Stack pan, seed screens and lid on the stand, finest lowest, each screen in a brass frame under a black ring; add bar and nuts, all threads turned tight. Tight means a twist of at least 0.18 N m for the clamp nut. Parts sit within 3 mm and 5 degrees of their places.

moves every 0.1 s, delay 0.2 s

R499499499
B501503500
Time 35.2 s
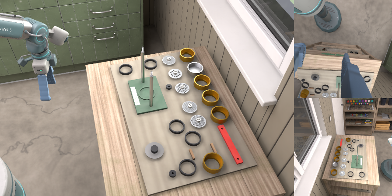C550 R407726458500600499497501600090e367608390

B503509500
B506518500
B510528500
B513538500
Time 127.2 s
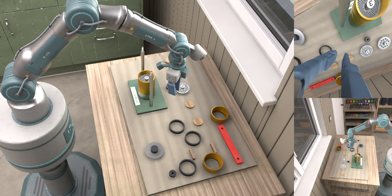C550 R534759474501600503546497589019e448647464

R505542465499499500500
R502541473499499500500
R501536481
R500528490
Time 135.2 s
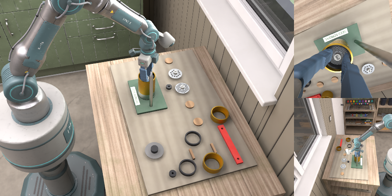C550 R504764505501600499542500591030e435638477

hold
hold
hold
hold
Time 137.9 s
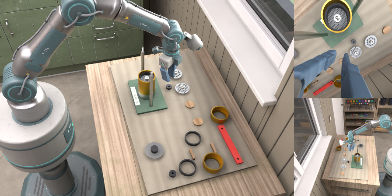C550 R531755493504600505566494575020e446645470

R546516469502516496500
R546517469502515495500
R545519470502515495500
R545521471502515496500
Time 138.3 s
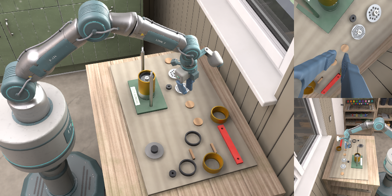C550 R551762480509599507580488558020e458658464

R543523472501514497500
R536526477500511498500
R528527484500509498500
R517524492
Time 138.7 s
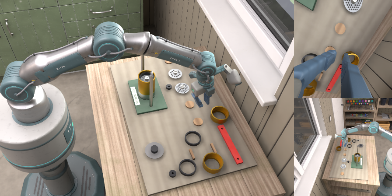C550 R570771467515599507590484540020e469676458

R508518498
R502509500
R499502501
hold
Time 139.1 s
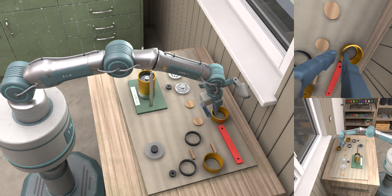C550 R578782463516598506593483532020e475691456

hold
hold
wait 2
R498499501
hold
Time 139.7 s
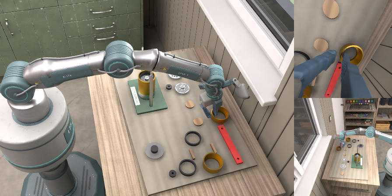C550 R578782463517598506593482533020e475691456

R498498501
hold
R498498500500501500500
R499504500
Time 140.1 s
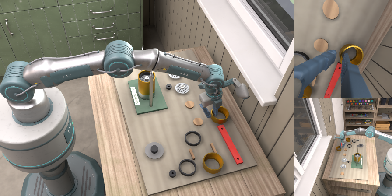C550 R578782464517598506593482533020e475691457

R501513501
R503519501
R503518501
R501512501500500499480
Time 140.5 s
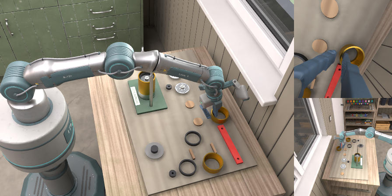C550 R579787464516598506593483532020e477696457

R498506501
R497502500
R497500499
R497499499
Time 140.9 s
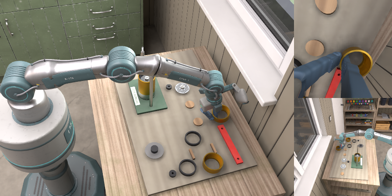C550 R580791464517598506593482532006e477698457

hold
hold
hold
R497490500
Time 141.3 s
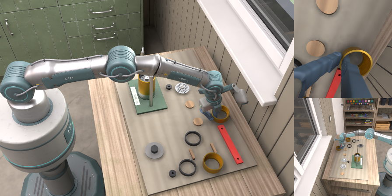C550 R579791464517598506593482532006e477698457

R495480502
R488469507
R478467513499501500500
R469465518499501501500
R463467523500502501500
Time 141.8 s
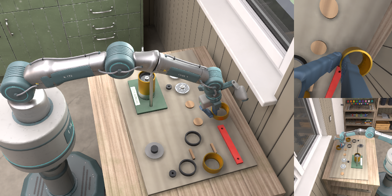C550 R577783466517598506593482532006e473685458

R460470525500502501500
R458473526500502502500
R457474525
R457474525500502502500
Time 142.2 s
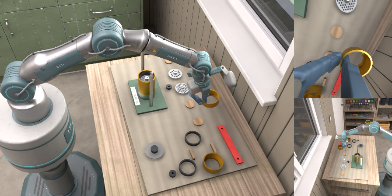C550 R564772474517598505594482529006e465668462

R457474525499502502500
R457475526
R456476525500501502500
R455476523500501502500
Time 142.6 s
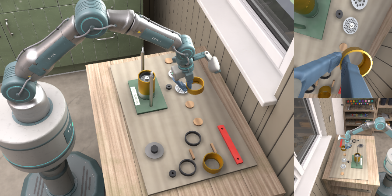C550 R547762484516599504595484527006e453652467

R453477520500501502500
R452479517500500502500
R450481512500498502500
R448483507499497502500
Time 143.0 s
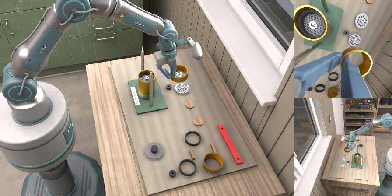C550 R526751495514599503596486526006e435637471

R448487504500497502500
R451493502500497501500
R460502501500497501500
R471510500500497501500
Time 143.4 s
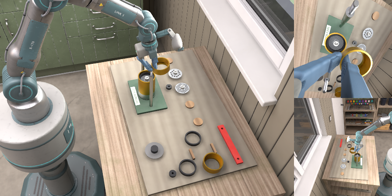C550 R507746498513599503595487529006e422629470

R484514500
R494514499
R498508499
hold
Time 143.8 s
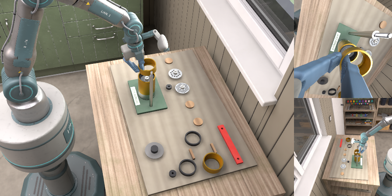C550 R494750499512599503594488532006e417627470

hold
hold
hold
hold
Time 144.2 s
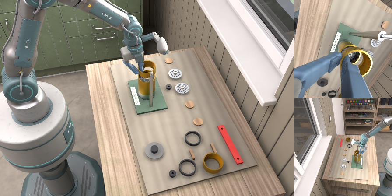C550 R494751499512599503594488532006e417627470

R500499498
hold
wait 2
R498506499
R498513498
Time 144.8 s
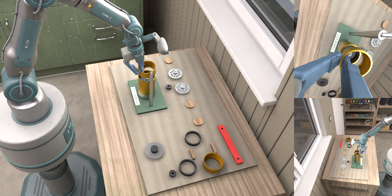C550 R495752498512599503594488532006e417627470

R499513498
R499507499
R497503499
R496500498499500500500
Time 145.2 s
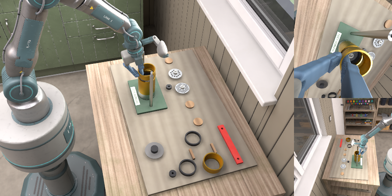C550 R495756498512599503594488532006e420628471

R497499498499500503500
R498500499498500506500
R500501500498500507500
R500500501497500507500
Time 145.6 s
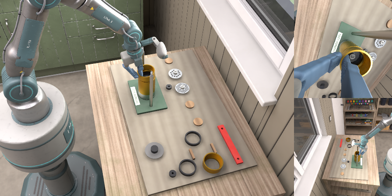C550 R493757498510599502594490532006e420628471

hold
R500499500
hold
hold
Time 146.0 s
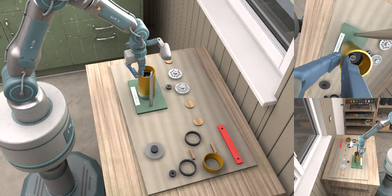C550 R494758498501600499595500532006e425631473

R499499500
R500499500500500500522
hold
hold
hold
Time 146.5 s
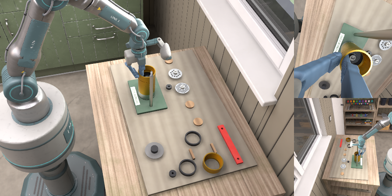C550 R494758498501600499595499533006e425631473

hold
hold
R499498499
R500497500
R500495500
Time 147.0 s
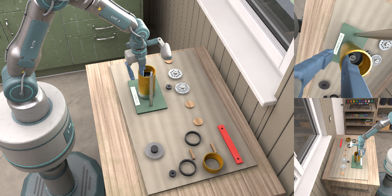C550 R494758499501600499595499533028e425631473

R500489500
R500483499
R500479499
R500478499
